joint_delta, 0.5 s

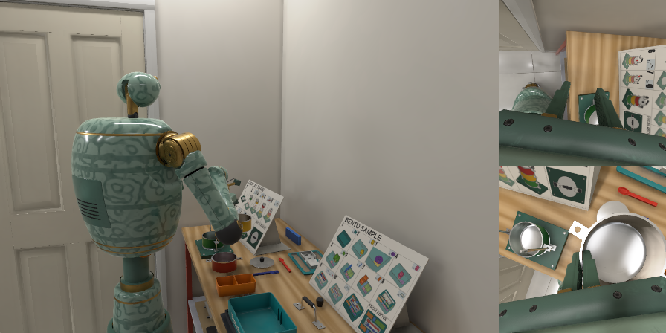R joints 12 29 -33 136 72 -141 -77, 344 -185 1062, 38 -1 -93, -4 -100 -1, 4. L joints 27 32 -26 126 87 -141 -43, 426 225 1118, 39 -1 -92, 61 -75 27, 39. Torso joints 507. Base. Camera -785 -1116 1539, 80 58 -17, 59 -81 0

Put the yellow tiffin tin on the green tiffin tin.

R866434208426817353900496 L497499503501498501496500 T501 B500500500
